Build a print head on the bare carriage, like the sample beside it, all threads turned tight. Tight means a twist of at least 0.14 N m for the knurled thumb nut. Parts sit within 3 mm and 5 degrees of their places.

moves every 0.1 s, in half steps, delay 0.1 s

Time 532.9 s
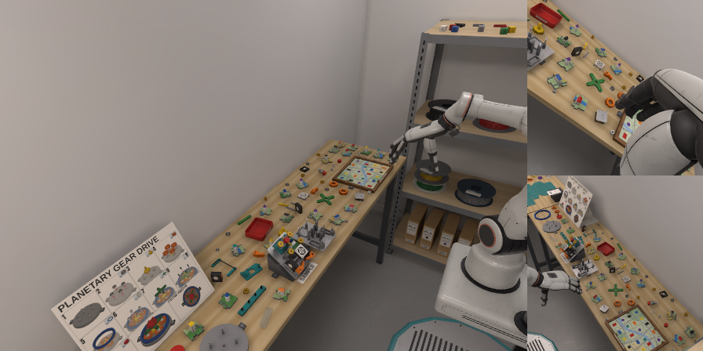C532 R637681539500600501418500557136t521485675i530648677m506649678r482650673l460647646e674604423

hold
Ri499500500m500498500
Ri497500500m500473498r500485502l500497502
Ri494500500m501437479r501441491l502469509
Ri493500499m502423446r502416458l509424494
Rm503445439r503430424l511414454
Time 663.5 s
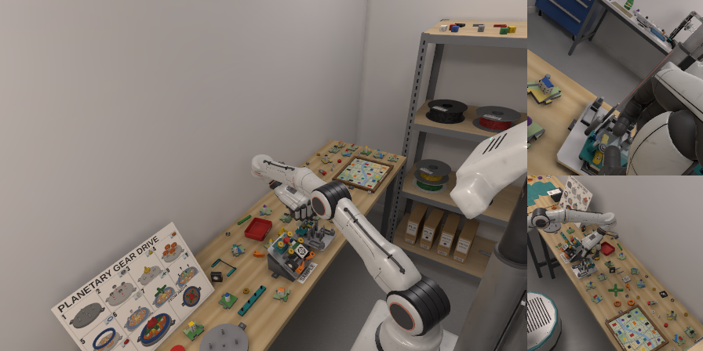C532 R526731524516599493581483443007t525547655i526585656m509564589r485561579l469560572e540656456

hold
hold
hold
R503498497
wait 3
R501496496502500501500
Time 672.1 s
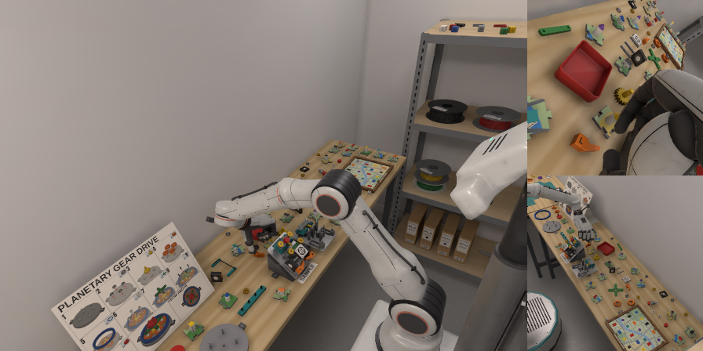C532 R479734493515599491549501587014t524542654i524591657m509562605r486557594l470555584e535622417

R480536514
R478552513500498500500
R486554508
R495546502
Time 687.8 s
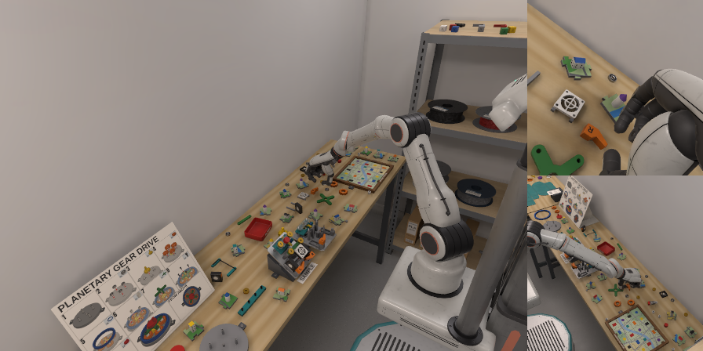C532 R551739599500600500421500561014t524542655i525592657m509562606r486557593l469555584e608622498

R460536487
R473538492
R487532495
R499520497
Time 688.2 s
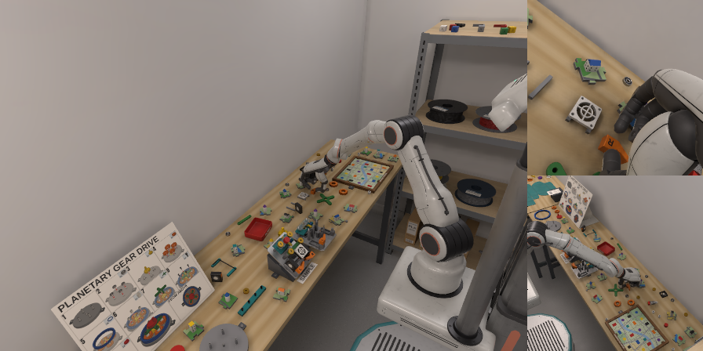C532 R544747597501600500421501561014t524542655i525592657m509562606r486557593l469555584e605626501

hold
hold
hold
hold
hold
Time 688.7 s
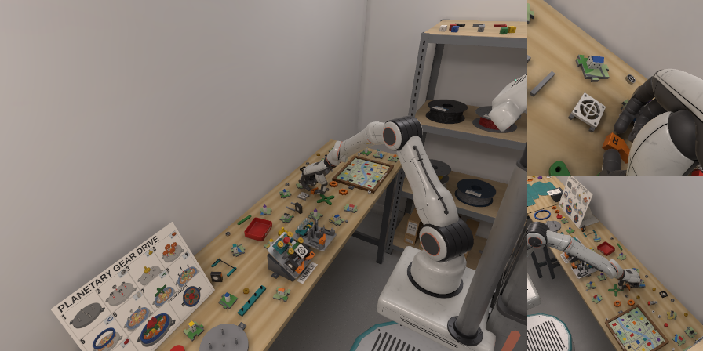C532 R545748597500600500421500561014t524542655i525592657m509562606r486557593l469555584e605626501

hold
hold
R501496498
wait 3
Rt500505500i500495500
hold
Ri500495500
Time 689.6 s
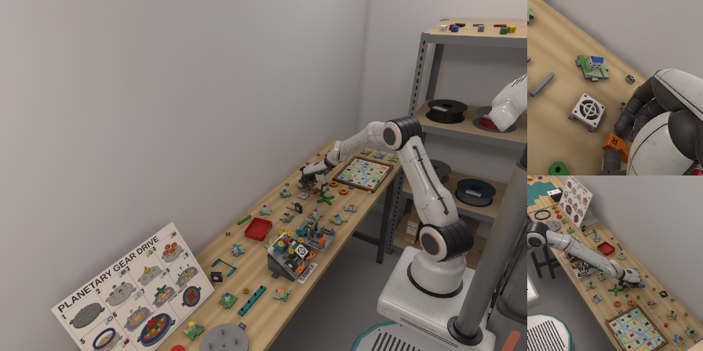C532 R545748597500600500421500561010t524544655i525590657m509562606r486557593l469555584e605626501

Rt500502500i500495500
Rt500502500i501495500
Rt500502500i501494500
Rt500499500i500499499
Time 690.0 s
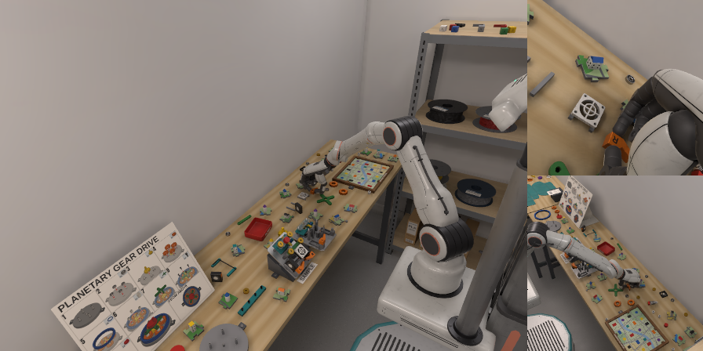C532 R545748597500600500421500561005t524547655i525585657m509562605r486557593l469555584e605626501

Rt500501499i500497498m500500498r500500499l501500499
Rt501504498i501496497m500499495r500500496l501501496
Rt501505497
Rt501507498i501494498m500500495r500500496l501501496
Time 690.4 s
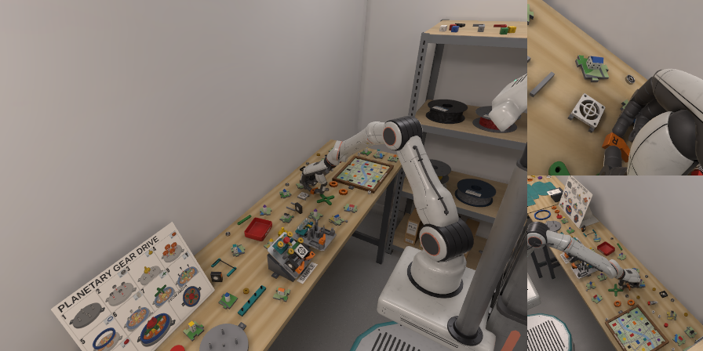C532 R545748597500600500421500561004t524547654i526583656m509562602r486557591l470556582e605626501

Rt501506498m500500495r500500496l501501497
R501494498r500500496l501501497
R501488498m500500496r500501496l500501497
R501482498m500500496r500501496l500501497
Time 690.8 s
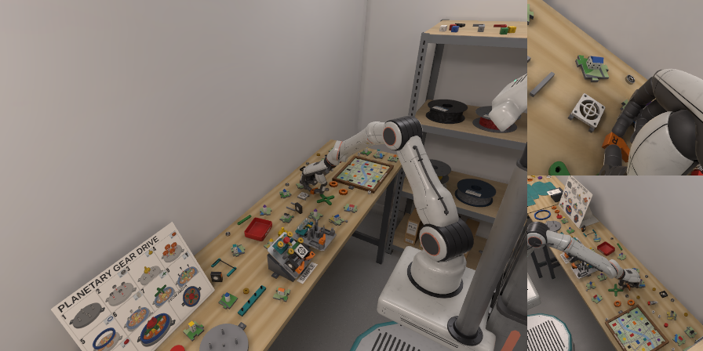C532 R544747597500600500421500561003t524548654i526583657m509561597r486557586l470557578e605626500

R501476498
R501472498m500500496r499501496l500501497
R501472496
R501478498m500501497r499502498l500501498
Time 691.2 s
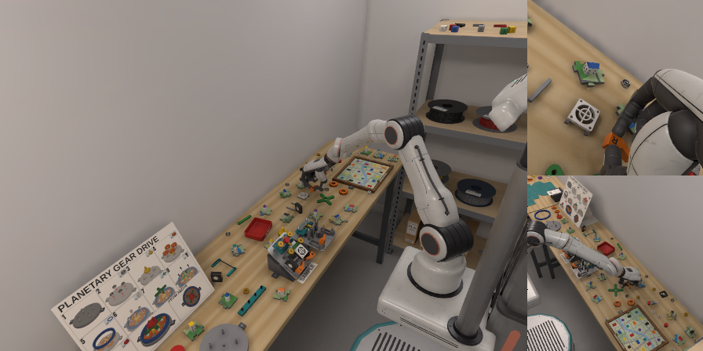C532 R545742597500600500421500561003t525548654i526583657m509562592r486558582l470558574e606624498

R501488498
Rm500502499r500502499
hold
hold
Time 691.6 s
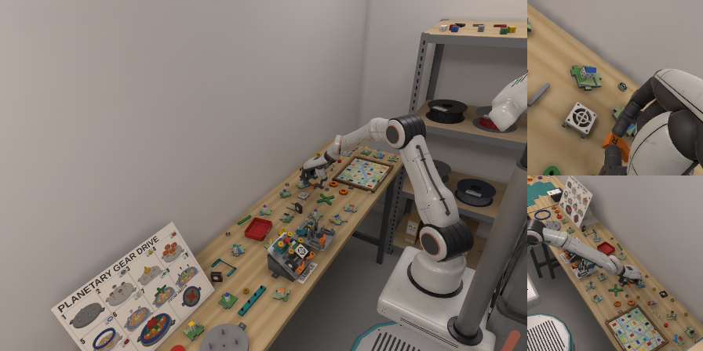C532 R545741597500600500421500561004t525548654i526583657m509564589r486560580l469559573e606623498

R502482490500514500500
R503468480500528500500
R505468470500530500500
R504478465501528498500
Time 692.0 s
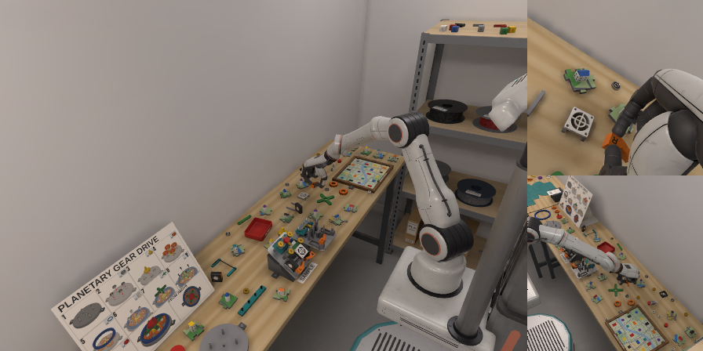C532 R545736593499600499432500573004t525548654i526583657m509564589r486560580l469559573e606618492

R504484465501526498500
R504482465501526498500
R506484466501526498500
R506486466501524498500
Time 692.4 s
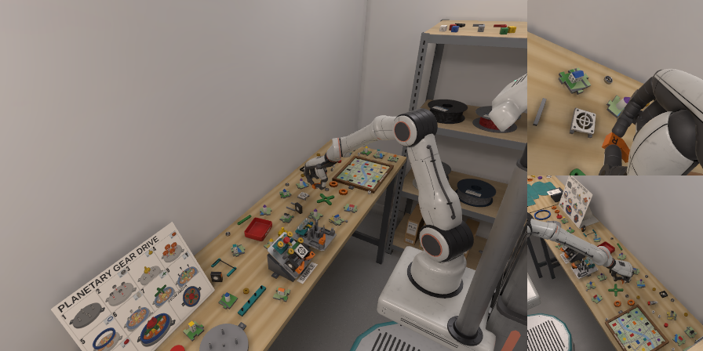C532 R546733586499600500448500586004t525548654i526583657m509564589r486560580l469559573e607613483

R506490466499524497500
R506490466499524497500
R506490466501524498500
R508490462501524498500
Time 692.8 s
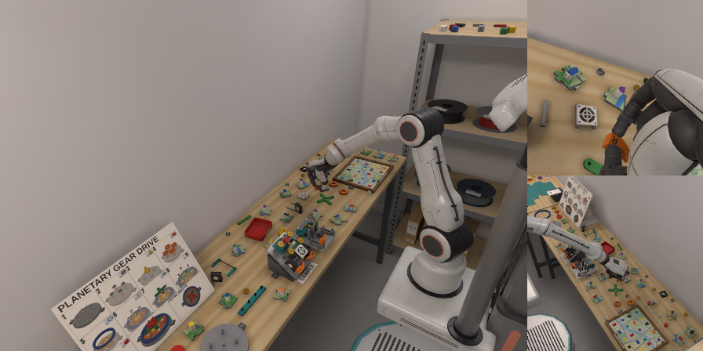C532 R547731579499600500465500594004t525548654i526583657m509564589r486560580l469559573e608609476

R507490458499530497500
R508490456499534497500
R509490454499534497500
R512488445499542497500
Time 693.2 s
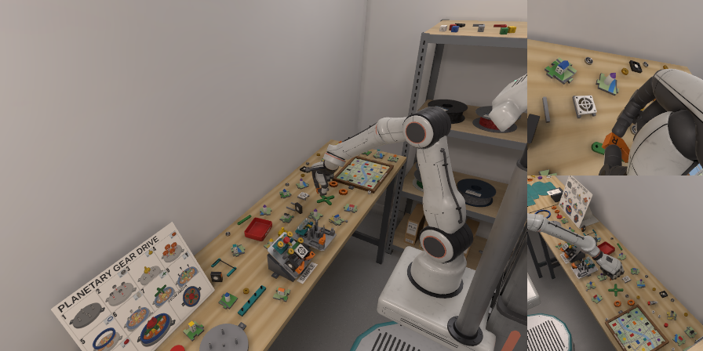C532 R549729570500600500488500599004t525548654i526583657m509564589r486560580l469559573e608607468

R515488431501554498500
R517488425501560498500
R517490425499562497500
R516492429497562497500
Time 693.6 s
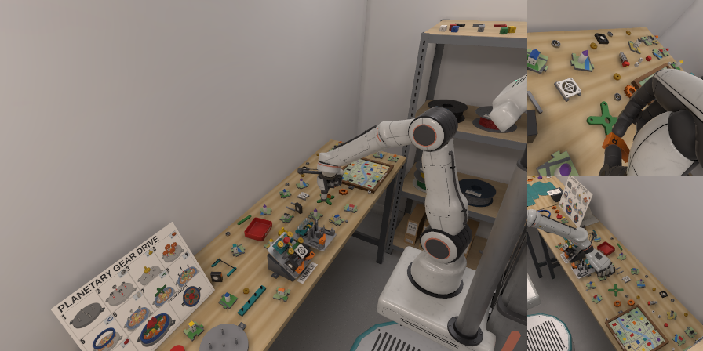C532 R552726555499600501531499595004t525548654i526583657m509564589r486560580l469559573e609605461

R515494431494562498500
R516496434494560498500
R515498437494560498500
R512500440494562498500
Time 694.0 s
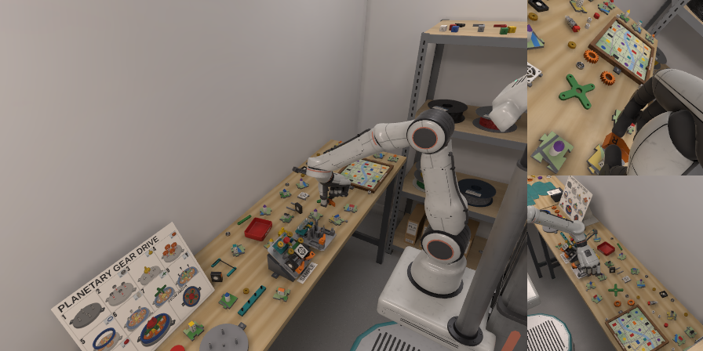C532 R555725541499600501570500571004t525548654i526583657m509564589r486560580l469559573e605605460

R509502441494562498500
R506504445496560499500
R505506446496562499500
R502510449494562500500
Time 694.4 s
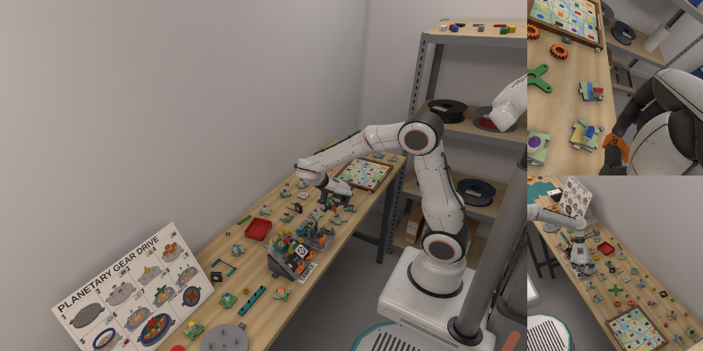C532 R557726529499600501595500531004t525548654i526583657m509564589r486560580l469559573e599607462

R499512452494562500500
R495514457496562500500
R491518462496560500500
R487520465496560500500
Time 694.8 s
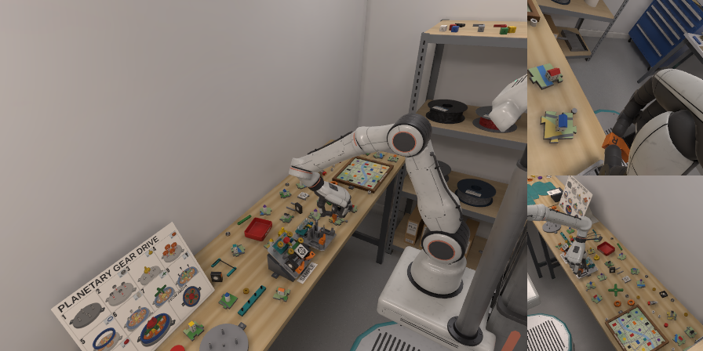C532 R556729520499600500599501485004t525548654i526583657m509564589r486560580l469559573e594611467

R486522469497560503500
R488522476497556503500
R491522484497552503500
R495516490497534503500
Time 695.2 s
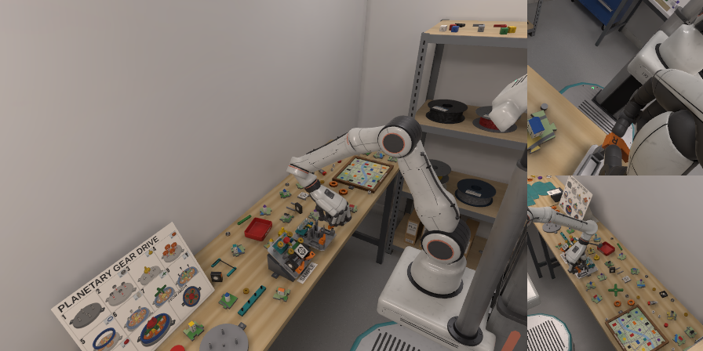C532 R553734515499600501584501445004t525548654i526583657m509564589r486560580l469559573e591614473

R498506495497512503500
hold
hold
R500502496504500501500
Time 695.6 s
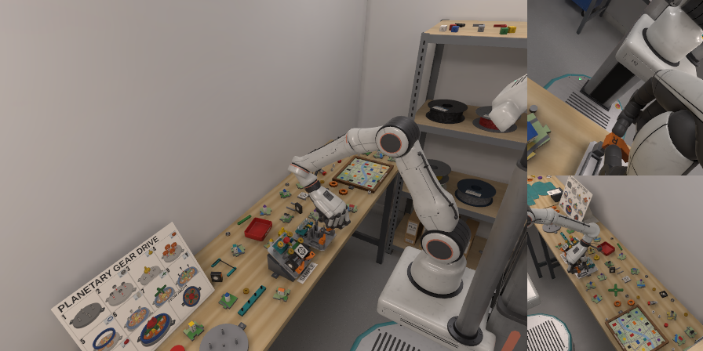C532 R553735515498600500581501441004t525548654i526583657m509564589r486560580l469559573e590615474

R498506495507502503500
R500504496
R501500498502500501500
hold
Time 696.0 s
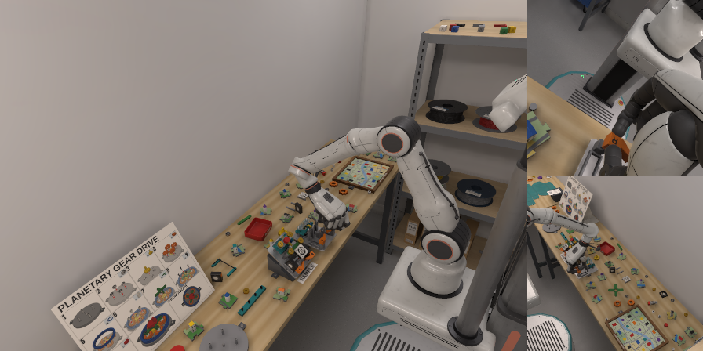C532 R552736514498600503580504440004t525548654i526583657m509564589r486560580l469559573e591614473

hold
R503498499
hold
R504498500
R504500500
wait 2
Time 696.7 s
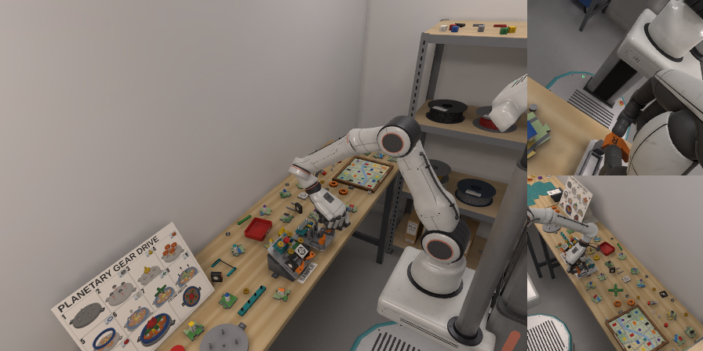C532 R553736514498600503580504440004t525548654i526583657m509564589r486560580l469559573e591614473

R502498501
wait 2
R503500499502500501500
R503502499
R501502498502500501500
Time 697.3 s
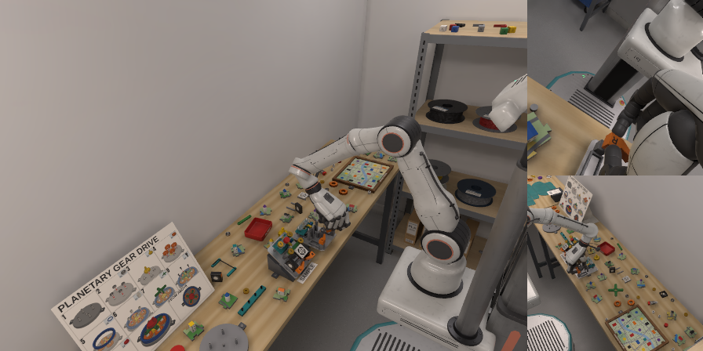C532 R553736514497600504580505440004t525548654i526583657m509564589r486560580l469559573e591614472

R500506500
R503508499
R503510499
R503508499
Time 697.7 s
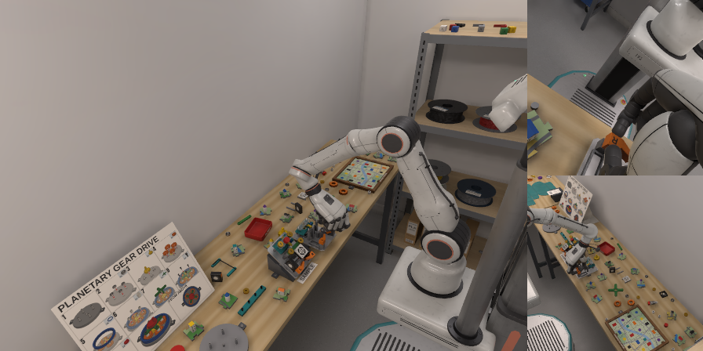C532 R553738514497600505580505440004t525548654i526583657m509564589r486560580l469559573e591614473

R503508499
R503506499
R503504499
hold
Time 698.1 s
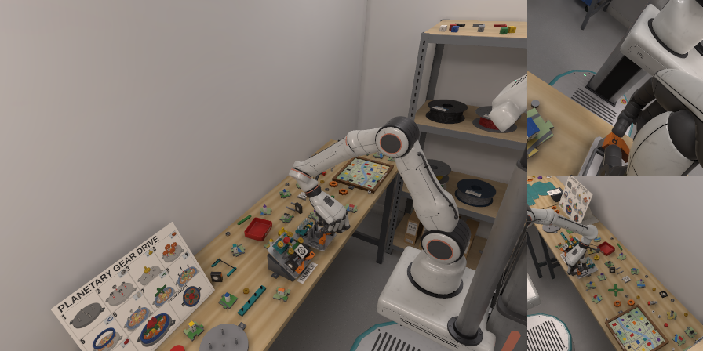C532 R553739514497600505580505440005t524547654i525583657m509564589r486560580l469559573e590615473

hold
Rt500503499i500497499
Rt500501500i500500501
Rt500499500i500501500
Rt500498500i500502500
Rt500498500i500502499
Ri500502500
Rt500499500
hold
R502494501
R502488501
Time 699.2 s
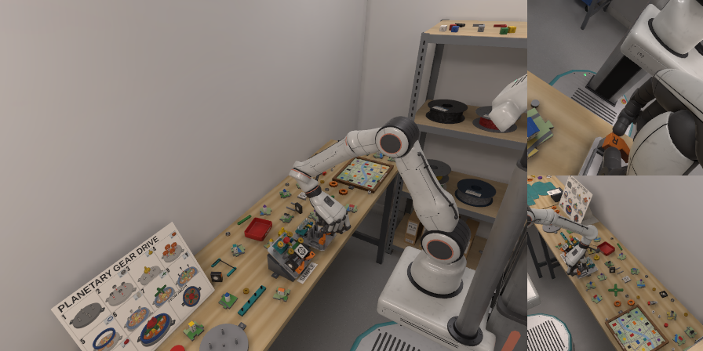C532 R553740514497600505580505440009t524545654i525586657m509564589r486560580l469559573e590615473

R500478500t500501500i499501500m500499504r500499502l500499502
R501466498m500499508r500498506l500499504
R503460499i500501500m500499508r500498505l500498505
R502462501m500500509r500498509l502496505
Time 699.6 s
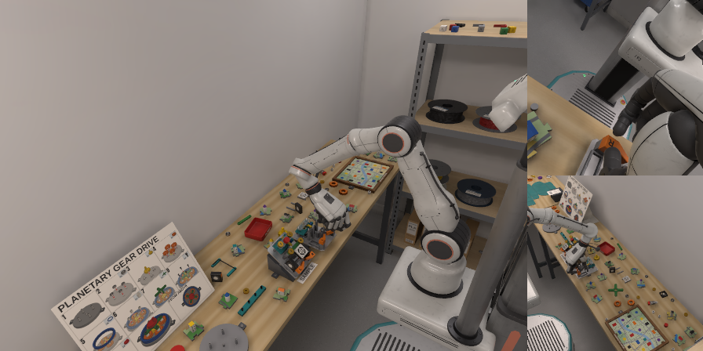C532 R553734514497600505580505440008t524545654i525587657m509563595r486559584l469558576e593613471

R502472501m500499507l501497505
R500486500500500500500m500499505r500499506l501498504
Rm500500503
R503500499m500500502r500500502l501500502
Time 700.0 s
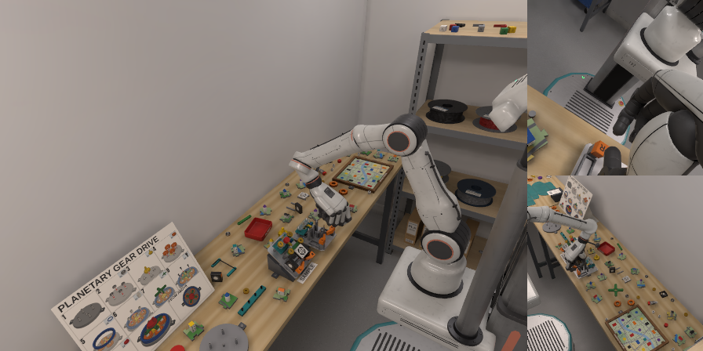C532 R553729515497600505580505440008t524546654i525587657m509561603r486557592l470554582e594612470

Rr500500502l501501502
R506498513t500495500i499505499m500500501
R511496540l500501502
R516494572500498500500
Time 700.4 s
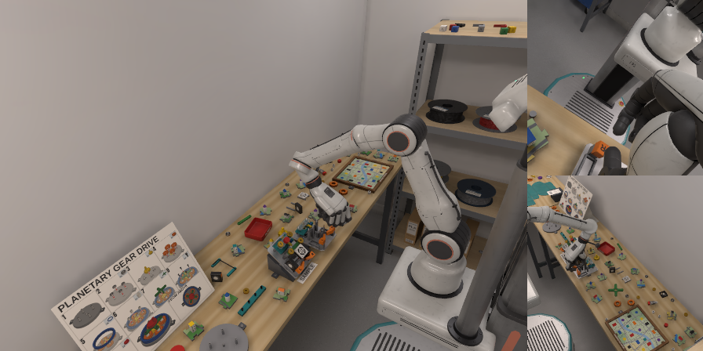C532 R553729517497600505580505441011t524543654i525590656m509561605r486557594l470555584e594613472

R520496599500496500500
R521500615501490498500
R518502618501480496500
R515504619504472495500
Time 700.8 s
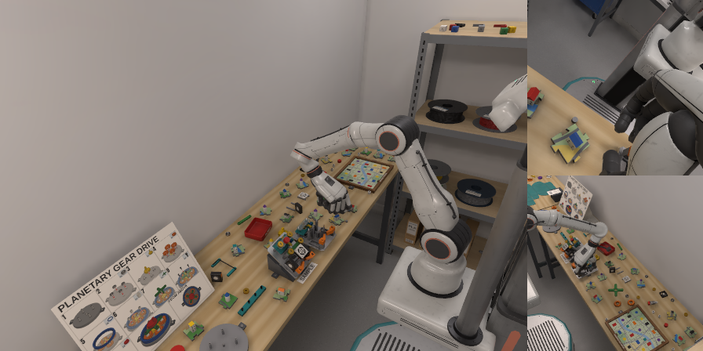C532 R557729539498600504584504445015t524541654i524592656m509562605r486557594l470556585e590620484

R512506618505466493500
R509508619507462494500
R506508620507460494500
R507508618508460495500
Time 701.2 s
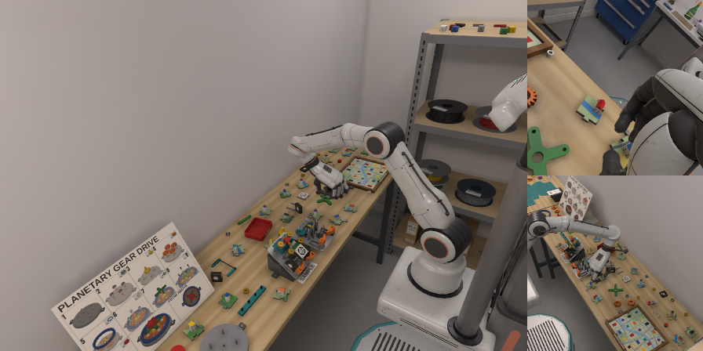C532 R560730565501600504595500469015t524541654i524592656m509562605r486557594l470556585e586630495

R506510620509458493500
R507512618511456493500
R508514616510454495500
R512514616510454495500
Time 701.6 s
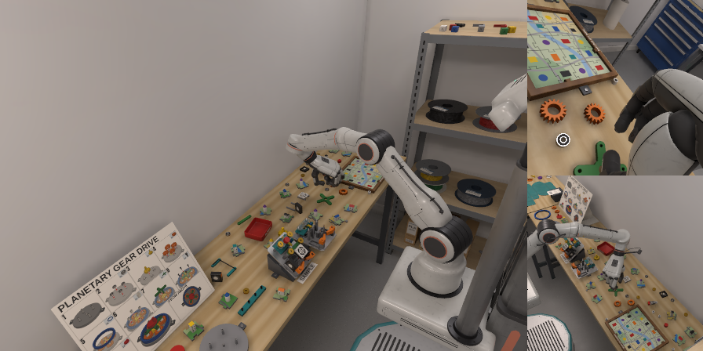C532 R561733592504600509600496500015t524541654i524592656m509562605r486557594l470556585e584640503

R514514616512456496500
R519514616511456498500
R519516608511456500500
R521516593511464500500
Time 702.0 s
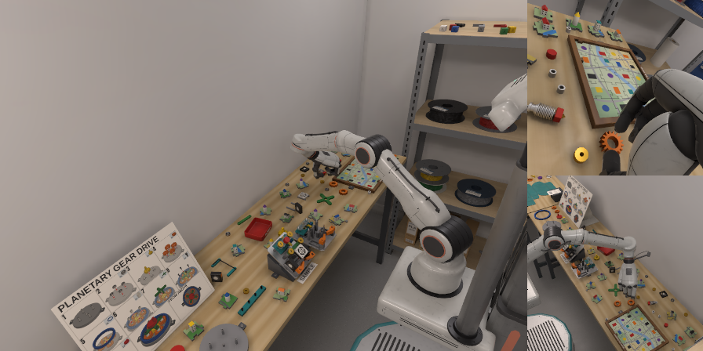C532 R565737618503599514594492532015t524541654i524592656m509562605r486557594l470556585e586647510

R517514575511474500500
R510510548508484501500
R504502518
hold
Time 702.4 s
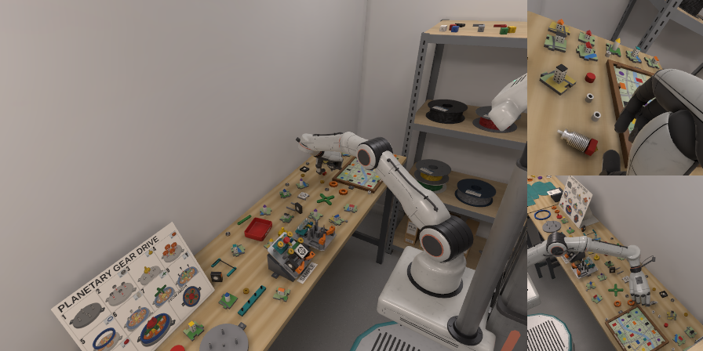C532 R568740632501598518588490547015t524541654i524592656m509562605r486557594l470556585e588651513

hold
R499498497
hold
hold
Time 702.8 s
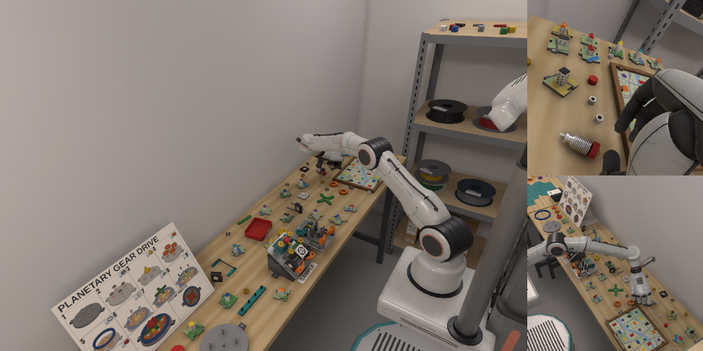C532 R568740632501598520588490547015t524541654i524592656m509562605r486557594l470556585e588650513

R497498497
hold
hold
hold
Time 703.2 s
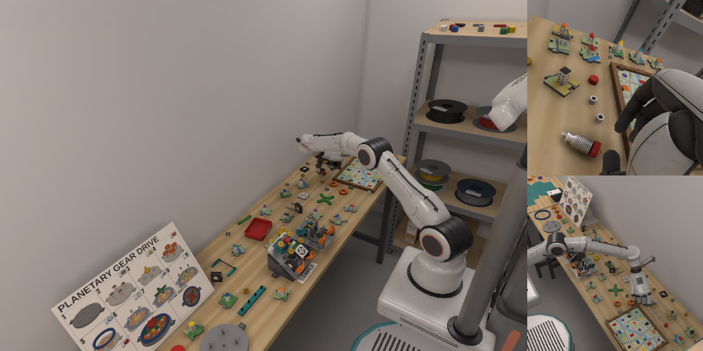C532 R568740632501598520588490547015t524541654i524592656m509562605r486557594l470556585e588650513

R490506515
R480514531
R482530532
R488536521
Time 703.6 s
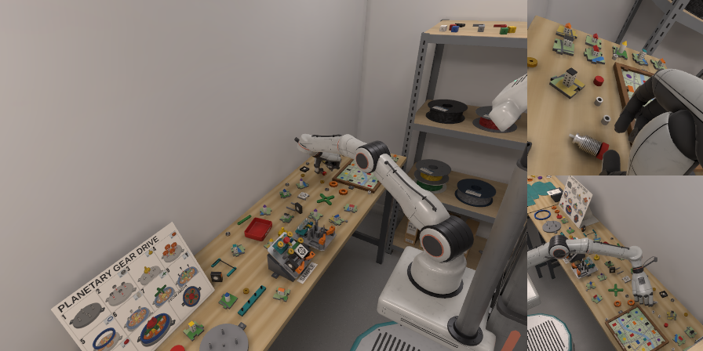C532 R565742637501598520588490547015t524541654i524592656m509562605r486557594l470556585e586661517

R496534509502498501500
R499524502
R501512498
hold
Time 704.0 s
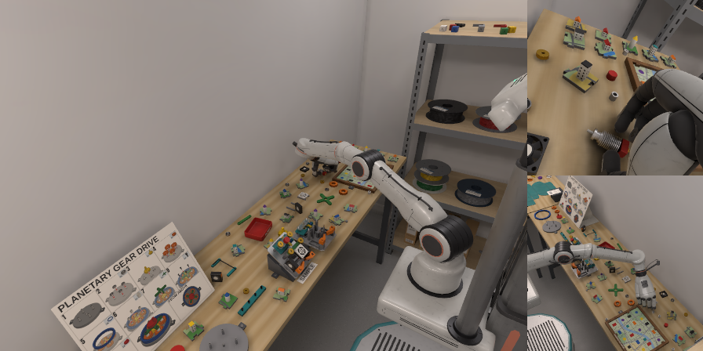C532 R564749639501598520587490548015t524541654i524592656m509562605r486557594l470556585e585666518

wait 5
Rt500499501
hold
hold
hold
Rt500505500i500496500
R501498498
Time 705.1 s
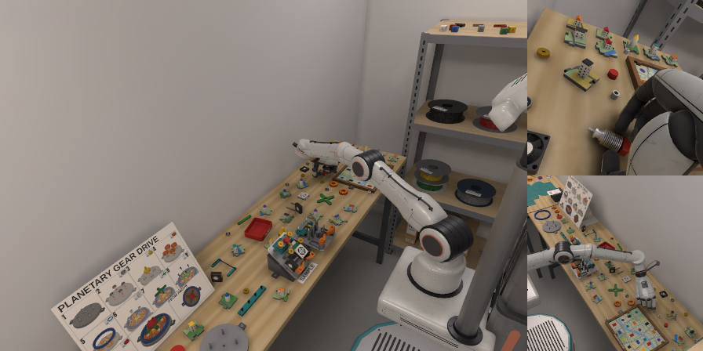C532 R564749639500598520587490548015t524541655i524592656m509562605r486557594l470556585e585665518

Ri500495501
Rt500502500i501495500
Rt500502500i501495500
Rt500502500i501494500
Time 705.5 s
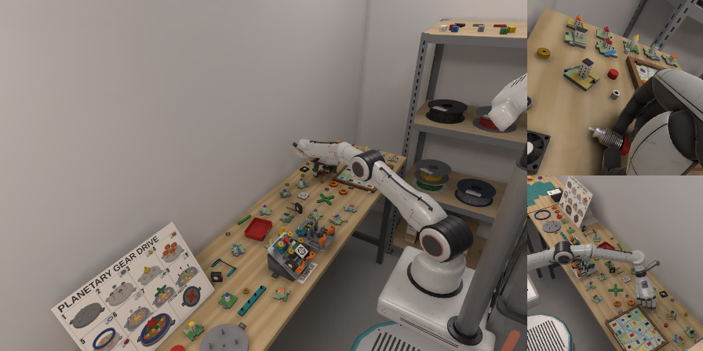C532 R564749639500598520587490548007t524545655i525587657m509561605r486557594l470556585e585665518

Rt500499499i500499499r500500499l500500499
Rt500502498i500497498m500500497r500501497l500500497
Rt501505497i501495496m500500495r500500496l501500496
Rr500500496l501501496
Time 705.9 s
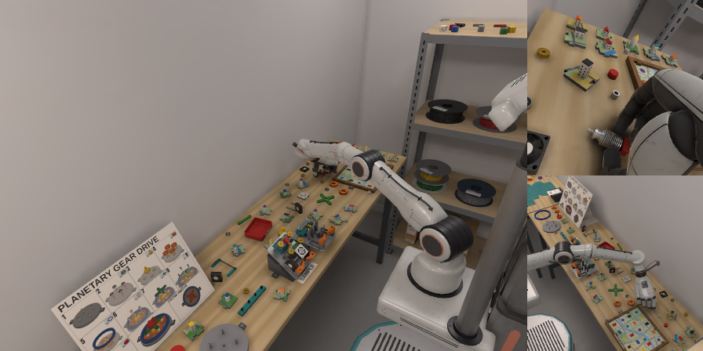C532 R564750639501598520587490548007t524545654i525585656m509562603r486557592l470556583e585665518

Rt501507498i501494498m500500495r500500496l501501496
Rm500500496r500500496l501501496
R501492496m500500496r500500496
R501488496m500500496r499501496l500501497
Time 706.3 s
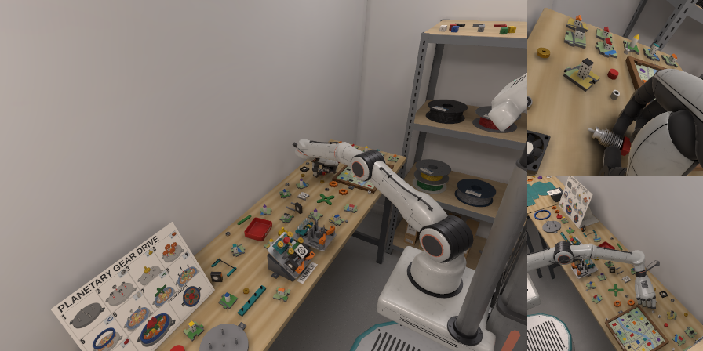C532 R564749639501598520587490548005t525546654i526584656m509562597r486557587l470557578e585665518

R501480498m500500496r499501496l500501497
R501474498m500500496r499501496l500501497
R501468498m500501496r500501497l500501497
R501470498
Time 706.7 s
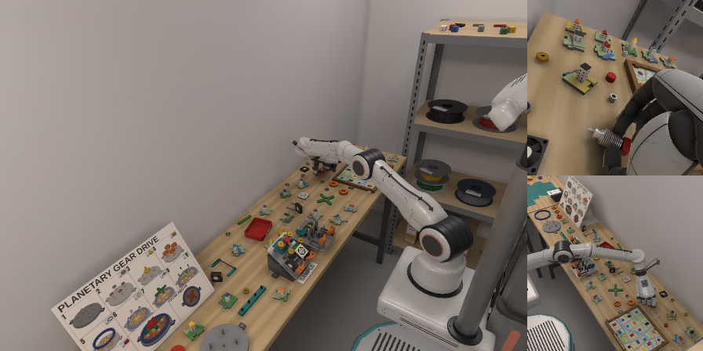C532 R564745639500598520587490548005t525546654i525584656m509562592r486558582l469558574e586663517

R501478498m500502498r500502498l500501498
hold
hold
Rr499502499
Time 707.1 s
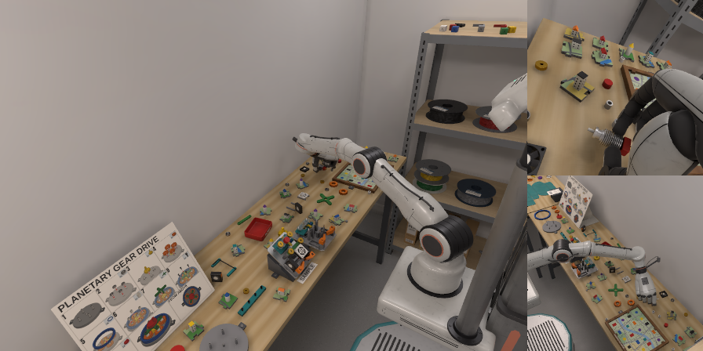C532 R564742639501598520587490548006t525546654i525584656m509564589r486560580l469559572e586662517

hold
R497492484
R495484457500498500500
R490474430500496500500
R486472412500494500500
